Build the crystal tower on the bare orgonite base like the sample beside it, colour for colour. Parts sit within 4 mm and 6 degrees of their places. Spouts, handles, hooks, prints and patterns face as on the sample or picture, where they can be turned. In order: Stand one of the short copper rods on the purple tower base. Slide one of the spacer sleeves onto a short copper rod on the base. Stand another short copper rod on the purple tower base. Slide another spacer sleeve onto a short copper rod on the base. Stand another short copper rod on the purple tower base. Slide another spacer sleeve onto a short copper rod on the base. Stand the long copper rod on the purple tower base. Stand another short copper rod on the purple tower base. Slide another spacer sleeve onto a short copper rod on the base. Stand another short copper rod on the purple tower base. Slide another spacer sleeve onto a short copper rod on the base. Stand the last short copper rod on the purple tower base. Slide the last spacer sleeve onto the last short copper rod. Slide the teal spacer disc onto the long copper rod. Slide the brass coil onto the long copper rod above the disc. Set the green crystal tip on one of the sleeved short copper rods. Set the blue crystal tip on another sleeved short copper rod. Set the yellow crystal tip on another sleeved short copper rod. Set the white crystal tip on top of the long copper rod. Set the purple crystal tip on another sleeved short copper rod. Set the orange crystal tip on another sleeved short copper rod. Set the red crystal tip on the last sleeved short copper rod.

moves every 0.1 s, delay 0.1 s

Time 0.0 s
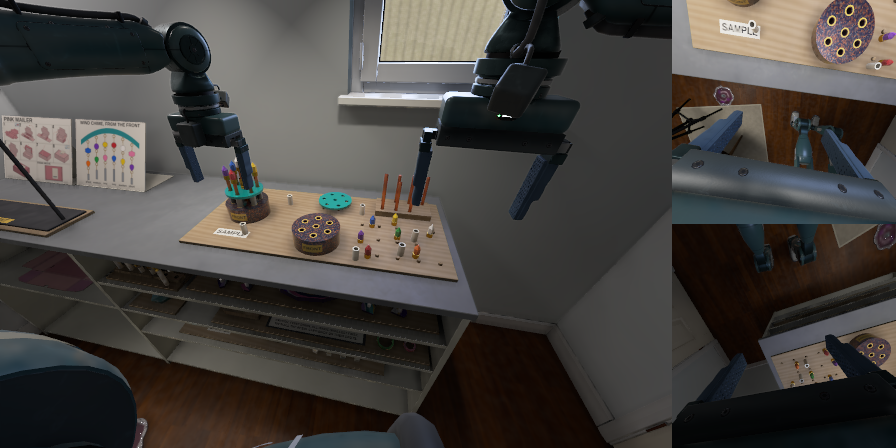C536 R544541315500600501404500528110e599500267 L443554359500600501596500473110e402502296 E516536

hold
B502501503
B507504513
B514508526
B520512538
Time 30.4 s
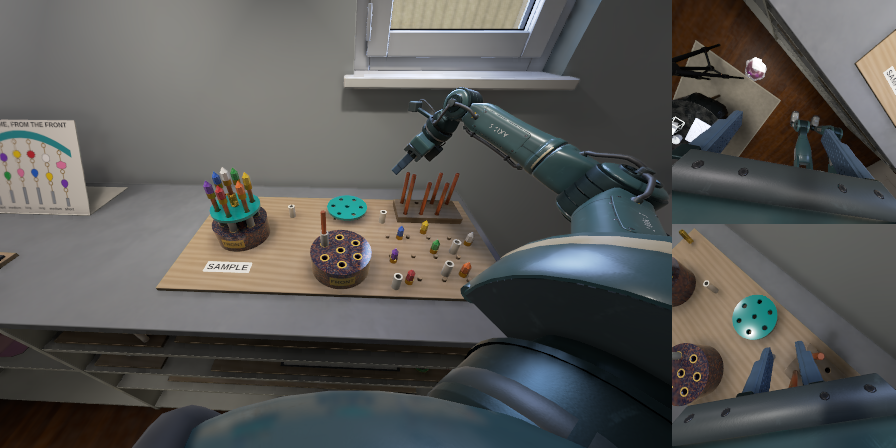C541 R548580406457585531559500581032e599549320 L365552273499600501585500553110e384500200 E468540

R521505519
R510502510501499499500
hold
R501500500
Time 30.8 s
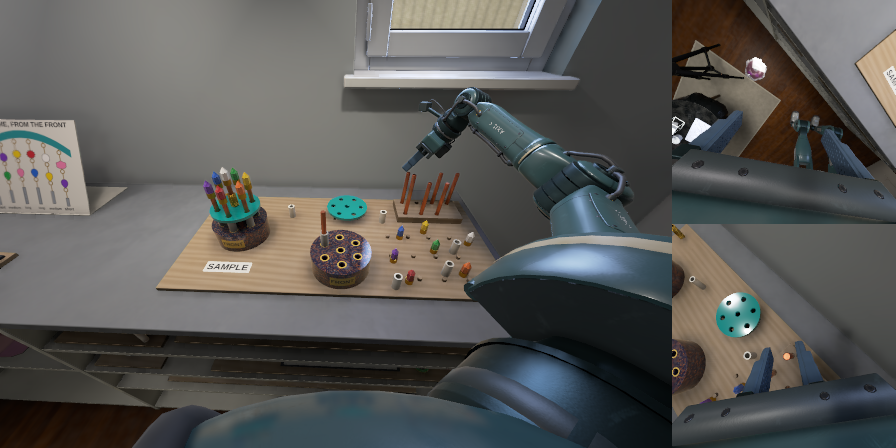C541 R556581413456585530556500583032e593551325 L365552273499600501585500553110e384500200 E468540

hold
R500501500
R499508500
R499516499
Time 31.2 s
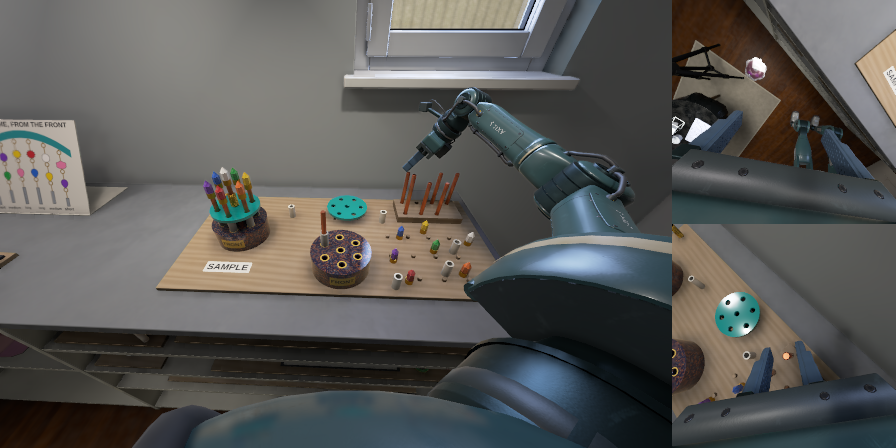C541 R556582413456585530556500583032e594551324 L365552273499600501585500553110e384500200 E468540

R500522499
R501524500
R500523500
R500520500
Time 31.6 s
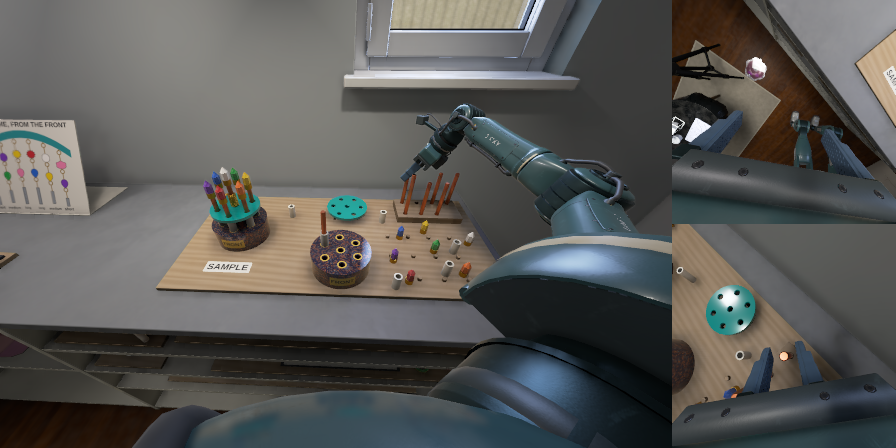C541 R556591413456585530556500583032e594553323 L365552273499600501585500553110e384500200 E468540

R500512500
hold
hold
R500499500500500500468
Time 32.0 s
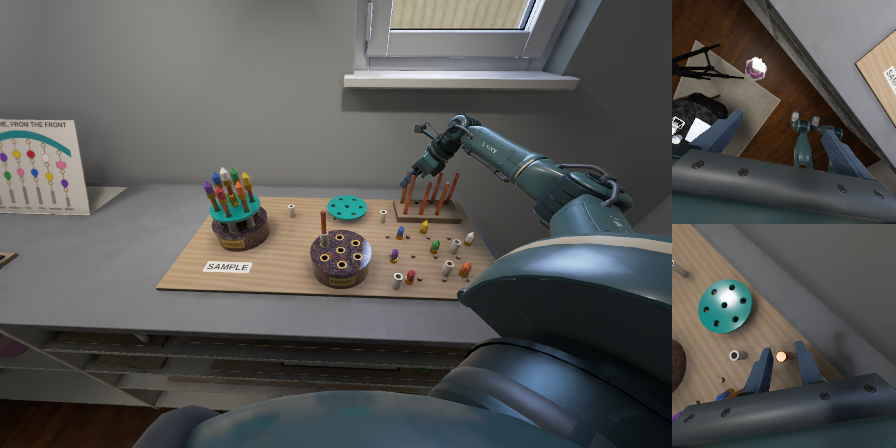C541 R556595413456585530556500583032e594554323 L365552273499600501585500553110e384500200 E468540

hold
R500500500
hold
hold
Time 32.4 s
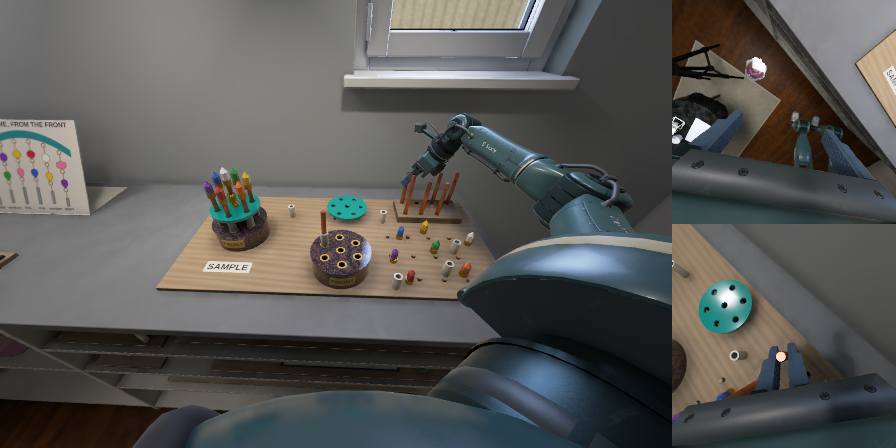C541 R556595413456585530556500583012e594554323 L365552273499600501585500553110e384500200 E468540

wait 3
R500492500
R500482499
R497468497
R492461492500501500500
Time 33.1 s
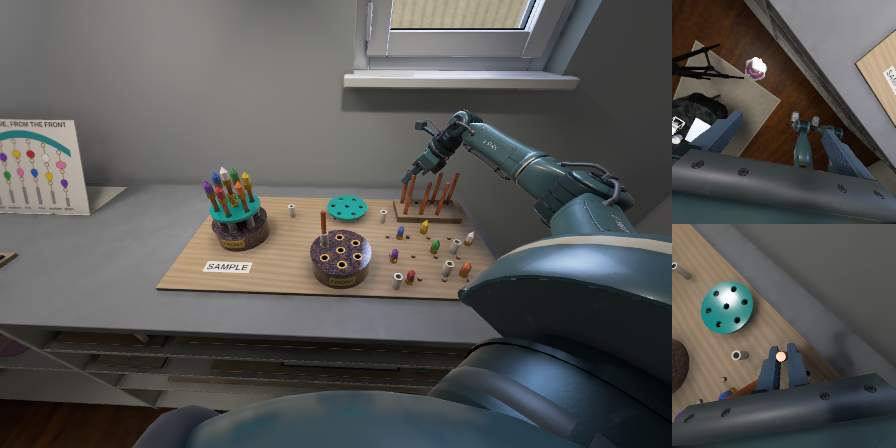C541 R556590412456585530556500583011e595552323 L365552273499600501585500553110e384500200 E468540

R481469481500502500500
R471483469500503500500
R466494462500503501500
R465497461500503501500
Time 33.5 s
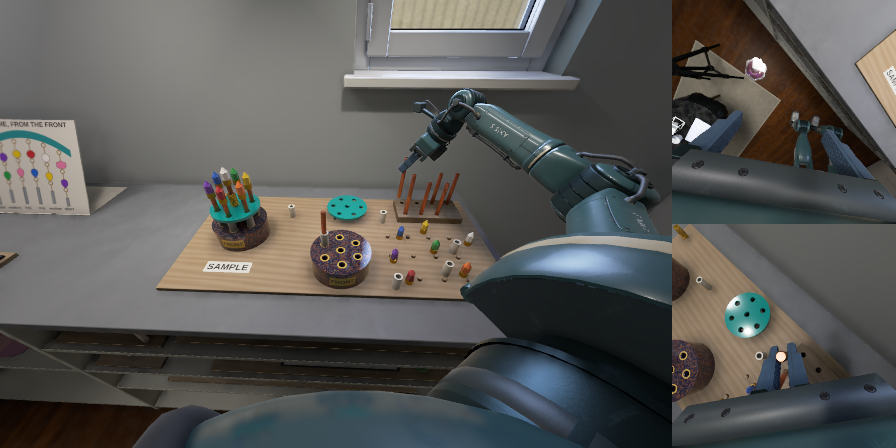C541 R549580405458585531559499581011e599550320 L365552273499600501585500553110e384500200 E468540

R465498461499503501500
R465498461499503500500
R465498462499504500500
R465499462500504500500
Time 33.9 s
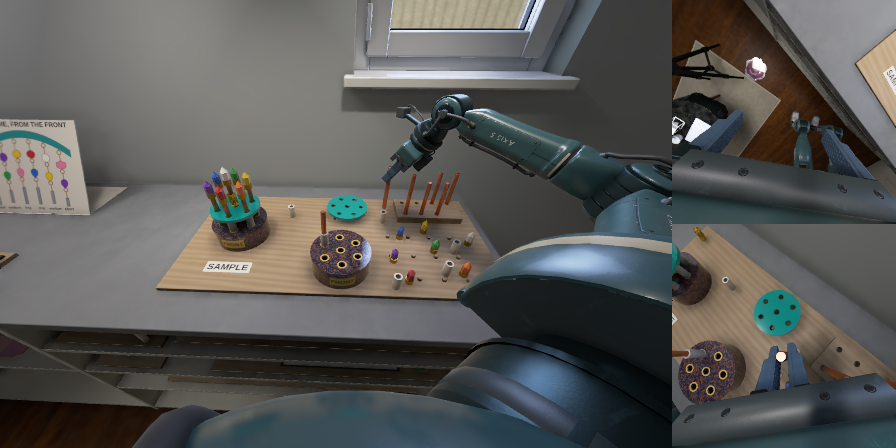C541 R532579387459585534563499578011e605547315 L365552273499600501585500553110e384500200 E468540

R465499462500503501500
R464498461500503501500
R465498461499503500500
R465498462499504500500
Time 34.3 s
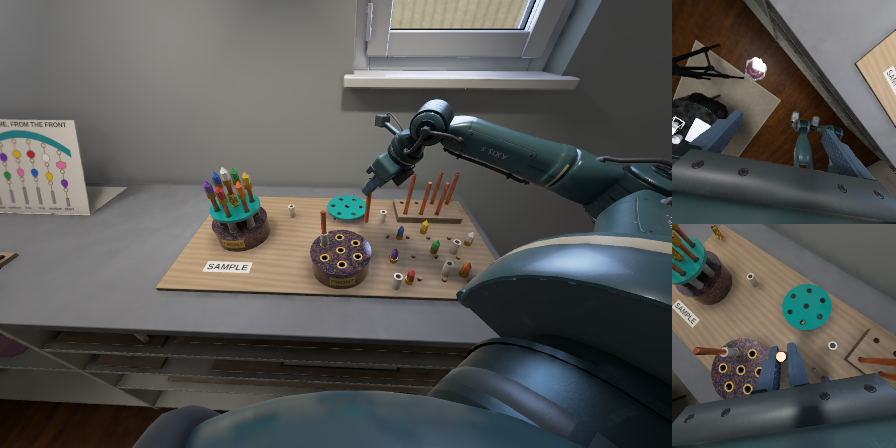C541 R519579373461585536567499575011e604547316 L365552273499600501585500553110e384500200 E468540

R465498462500504500500e481509517
R465498462500503500500e478509519
R466498463500503500500
R469499466499503501500
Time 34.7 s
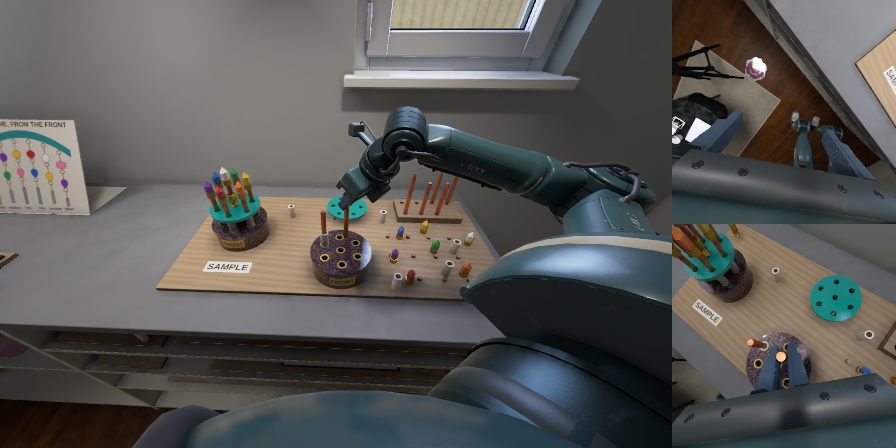C541 R505578357463585538570499571011e596551322 L365552273499600501585500553110e384500200 E468540

R476499474499503501500
R484499482
R492499490
hold
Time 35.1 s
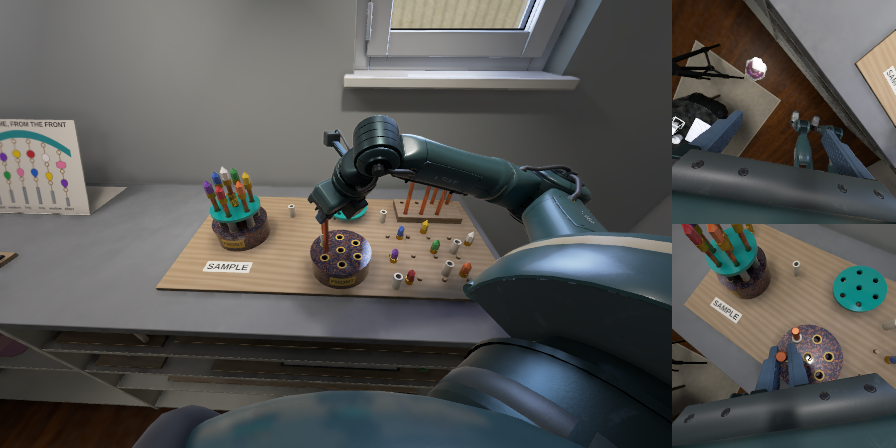C541 R494578345464585539573500568011e584556330 L365552273499600501585500553110e384500200 E468540

hold
hold
R500504501
R501509500
R501511500
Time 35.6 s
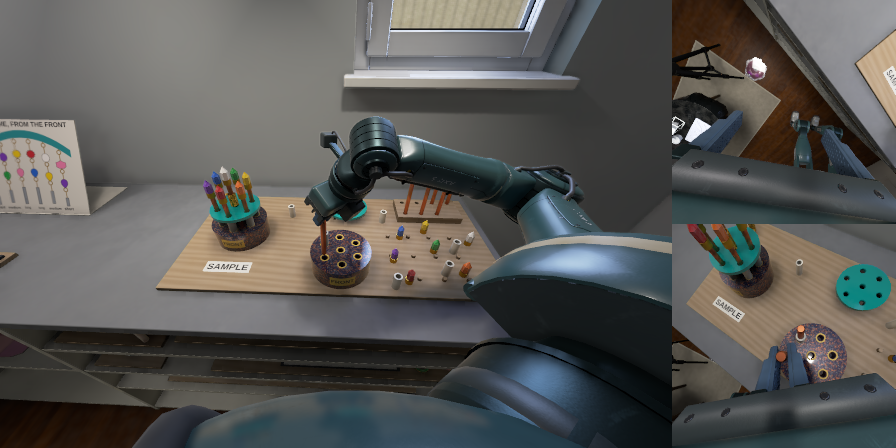C541 R493579345464585539573500568011e585556329 L365552273499600501585500553110e384500200 E468540

R501510500
R500511499
R500512499
R500514499
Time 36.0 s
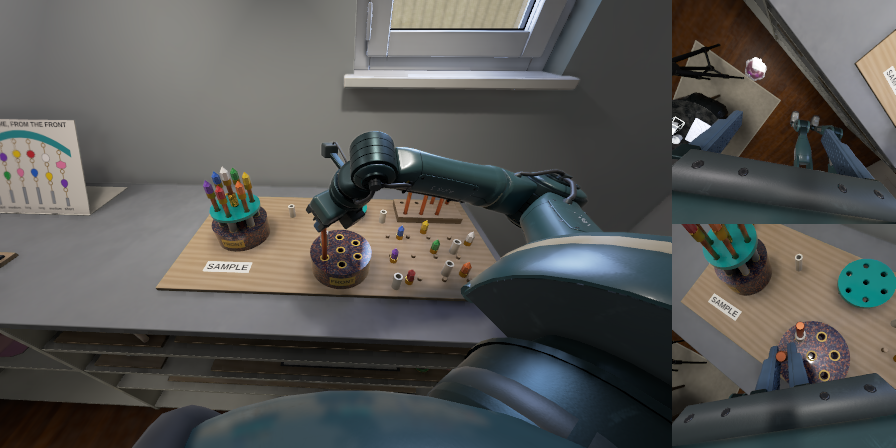C541 R494583345463585539573500568011e585557329 L365552273499600501585500553110e384500200 E468540

R500517500
R500519500
R500518500
R500514500
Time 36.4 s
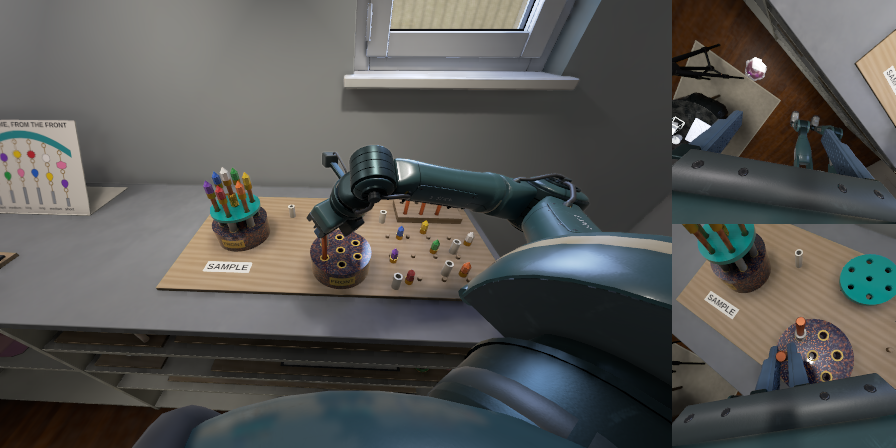C541 R494587345463584539573500568011e586559328 L365552273499600501585500553110e384500201 E468540

hold
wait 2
R500503500
R500501500
R500500500
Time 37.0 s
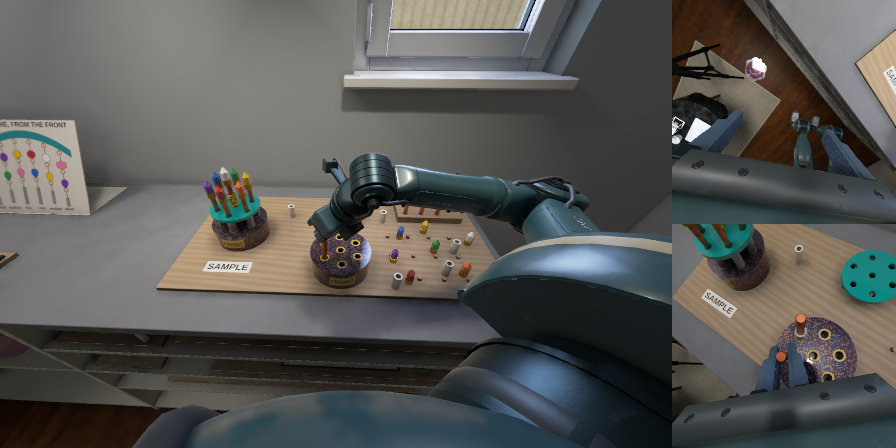C541 R494589345463584539573500568011e587559327 L365552273499600501585500553110e384500200 E468540

R500500500499500499520
hold
hold
hold
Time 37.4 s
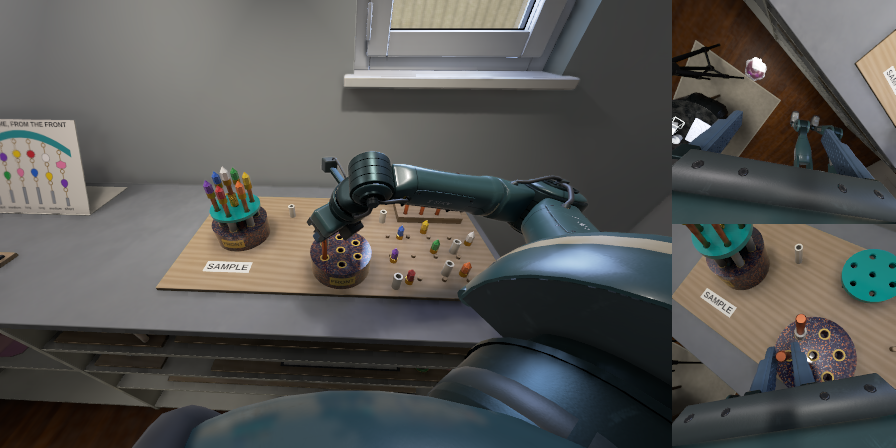C541 R494589345464585539573500568024e586559328 L365552273499600501585500553110e384500200 E468540

hold
hold
R500491500
R500481501
R498468503
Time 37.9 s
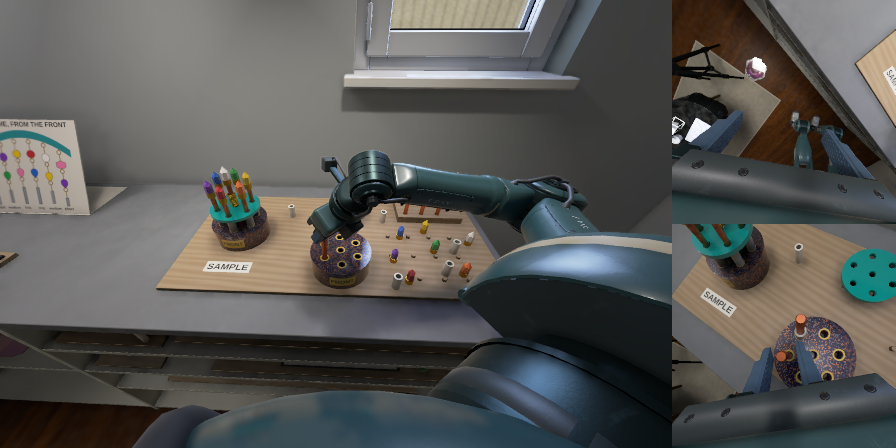C541 R494588345464585539573500568031e586559328 L365552273499600501585500553110e384500200 E468540

R495462508
R488475522500501500500
R482496536
R479514543500501500500
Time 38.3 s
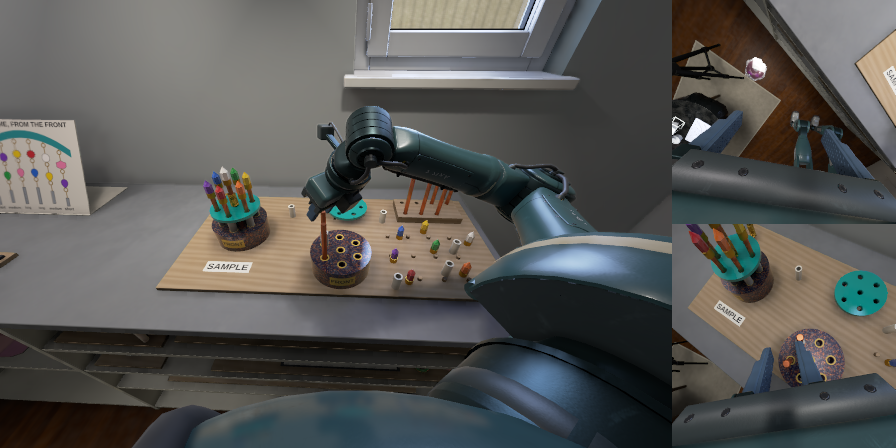C541 R491575349464585539573500568031e581556332 L365552273499600501585500553110e384500200 E468540

R479523544501501500500
R479527543501501500500
R479528542
R479527543501501500500e477507505
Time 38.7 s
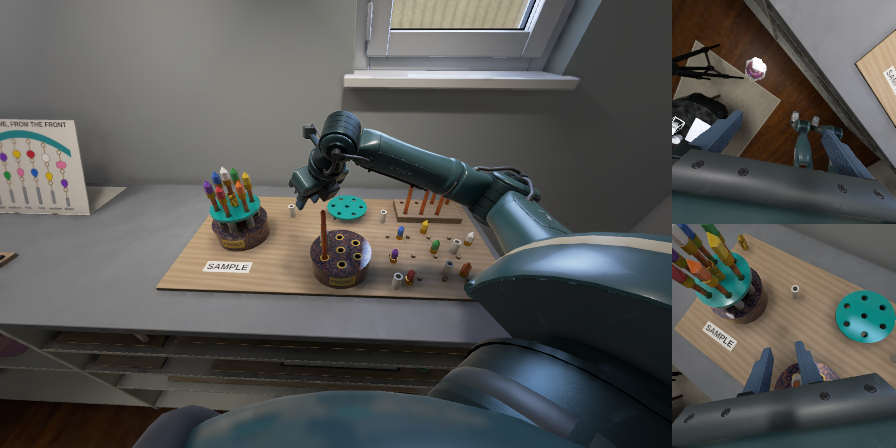C541 R483583367465585539574500567031e572560334 L365552273499600501585500553110e384500200 E468540

R479527543501502500500
R479526542
R479527542
R480526541501501501500
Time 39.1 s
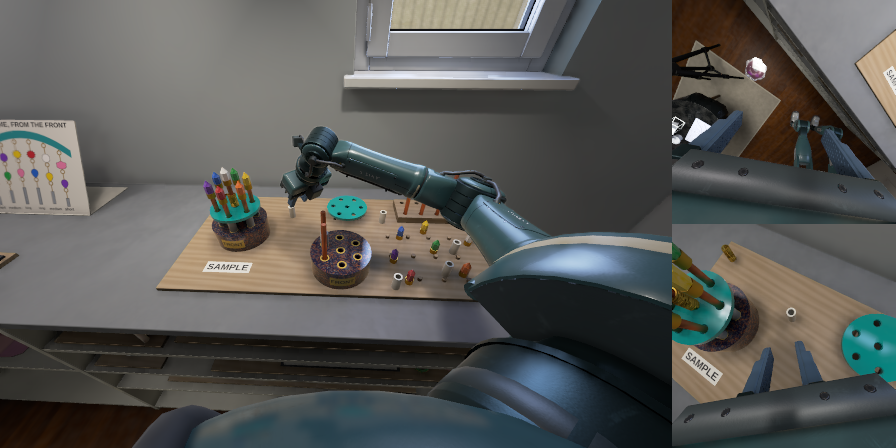C541 R474594385466585539575500566031e560563336 L365552273499600501585500553110e384500200 E468540

R482524538
R486519530501501500500
R490513521
R495507511
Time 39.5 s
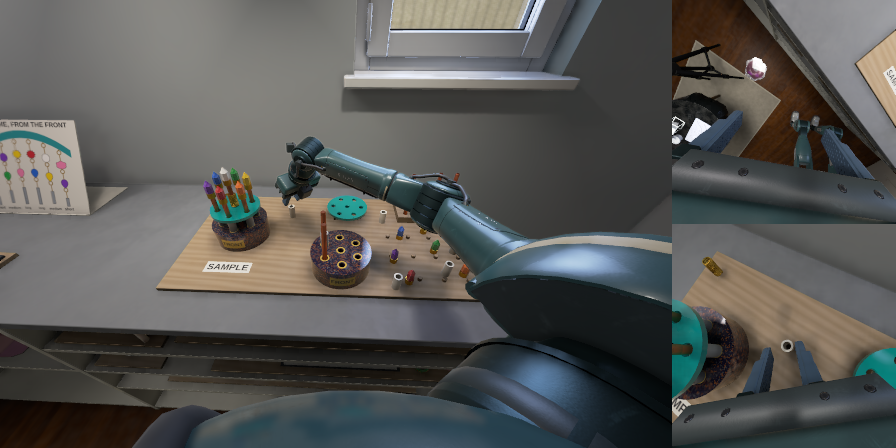C541 R466604401466585540576500565031e545565337 L365552273499600501585500553110e384500200 E468540

hold
hold
hold
R499506500
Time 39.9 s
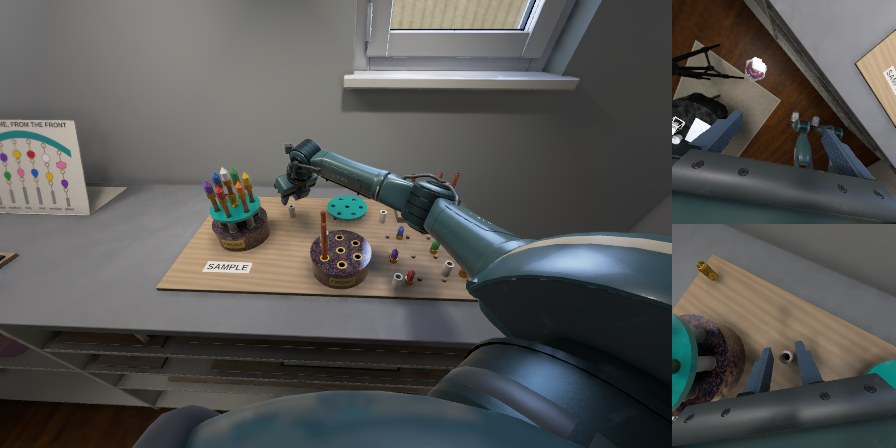C541 R465605403466585540576500565031e544565337 L365552273499600501585500553110e384500200 E468540

R499511499
R499517499
R500518499
R500518500
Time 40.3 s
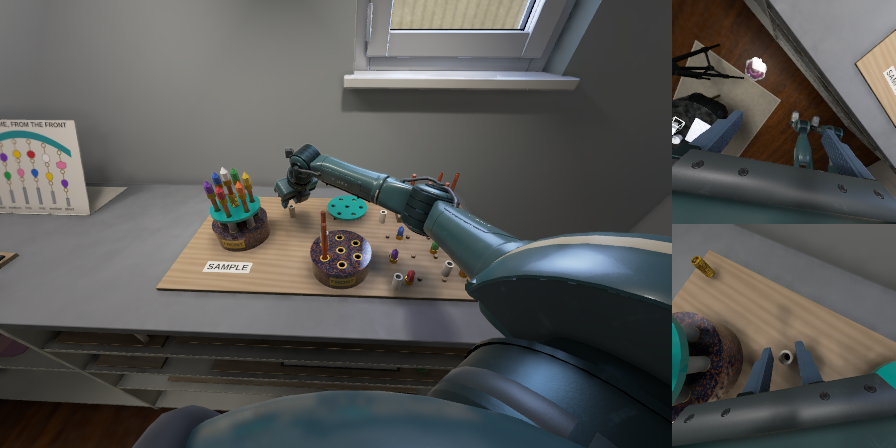C541 R465610403466585540576500565031e544568336 L365552273499600501585500553110e384500200 E468540

R500513500
R500508500
hold
hold
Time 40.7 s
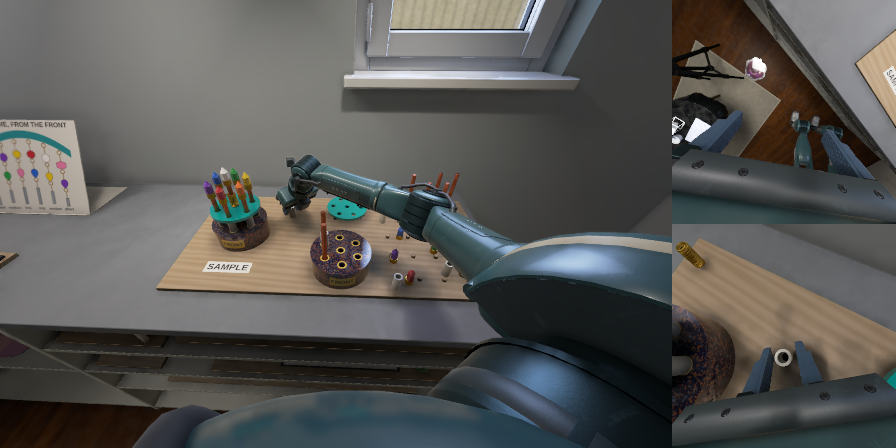C541 R465615403466585541576500565031e543569336 L365552273499600501585500553110e384500200 E468540

R500499500500500500483
hold
hold
R500500500
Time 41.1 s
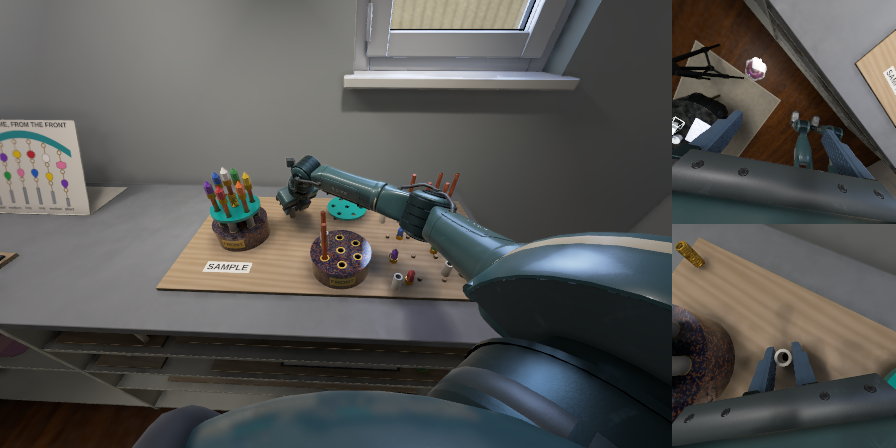C541 R465615403466585541576500565019e543569336 L365552273499600501585500553110e384500200 E468540

hold
R500500500500500500493
R500500500500500500504
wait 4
R500492500
R500481499
R502467497
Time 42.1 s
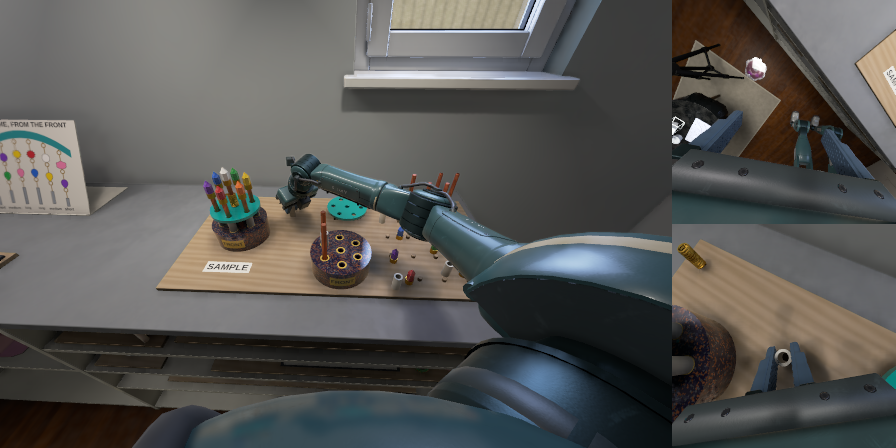C541 R465613403466585541576500565019e544569336 L365552273499600501585500553110e384500200 E468540

R504459493500501500500
R508455485
R512457476499501500500
R517463468499502500500
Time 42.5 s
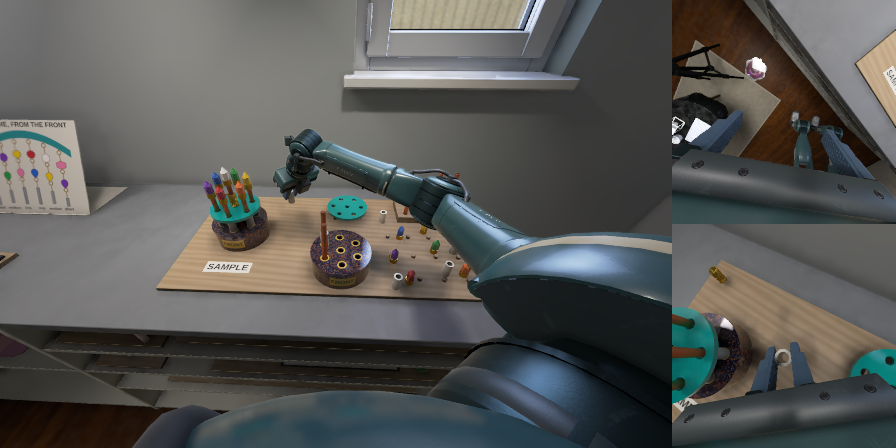C541 R467596398466585541577500564019e548563338 L365552273499600501585500553110e384500200 E468540

R520470463499502500500
R522476458500503500500
R523479456
R523481456499502500500
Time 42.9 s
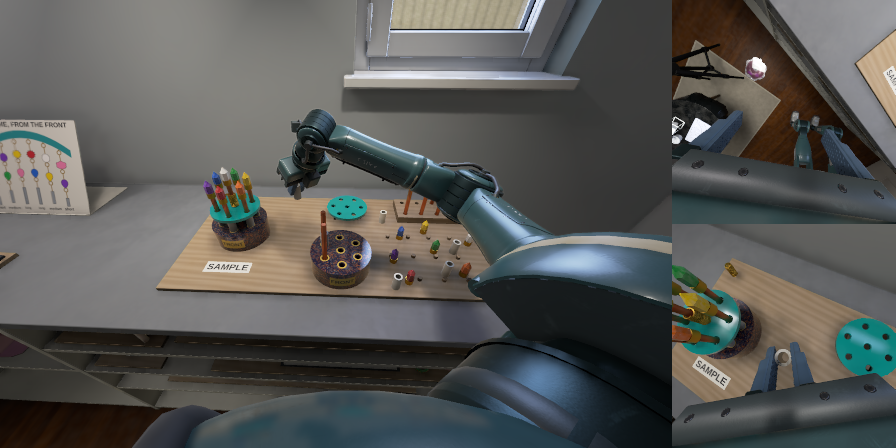C541 R476583382467584543579500561019e560560337 L365552273499600501585500553110e384500200 E468540

R523481456499503499500
R522481456499503499500
R522481456499503500500
R523481456
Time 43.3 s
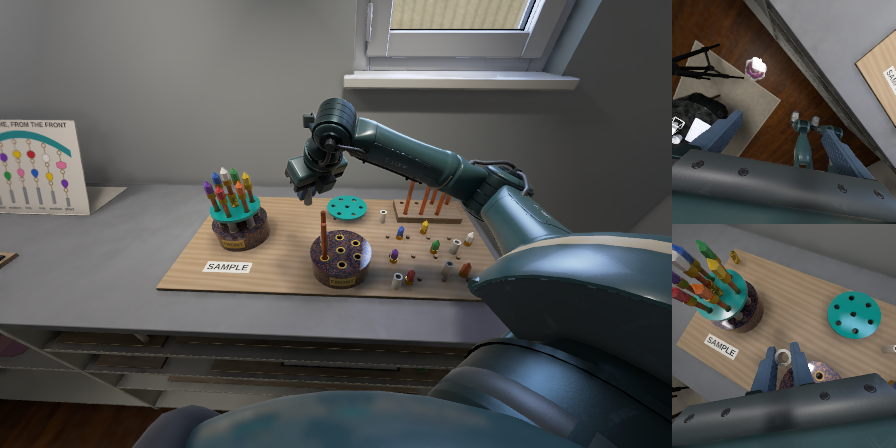C541 R485575364469584544581500558019e570557335 L365552273499600501585500553110e384500200 E468540

R523481456499502500500
R521486458499503499500
R520494461499503499500
R513506474
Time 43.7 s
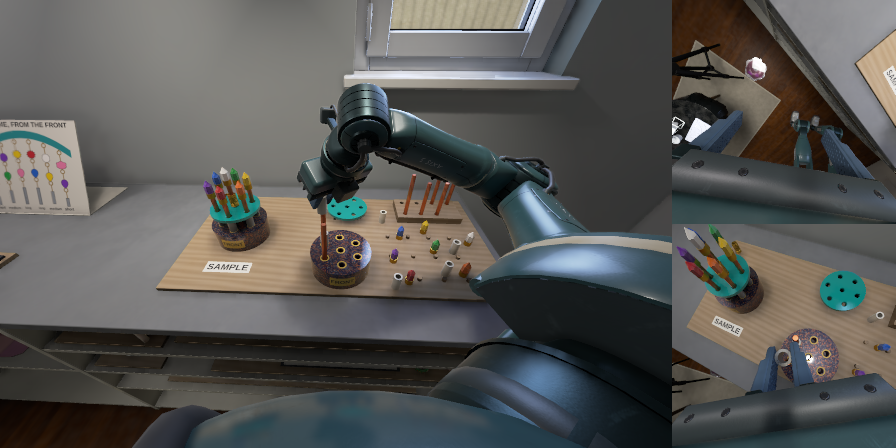C541 R494569346471584545584500555019e576554334 L365552273499600501585500553110e384500200 E468540

R506515488
R501513497
hold
hold
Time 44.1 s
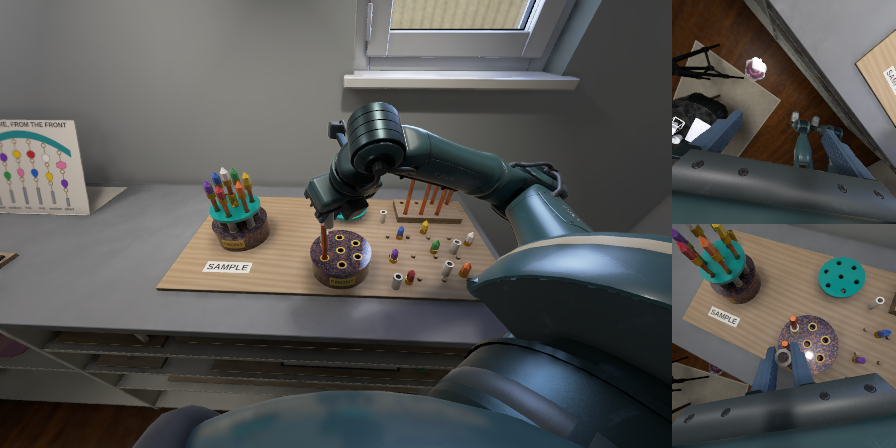C541 R497573341471585545584500554019e580555332 L365552273499600501585500553110e384500200 E468540

hold
R496501506
R493503512
R492506512
R494507508
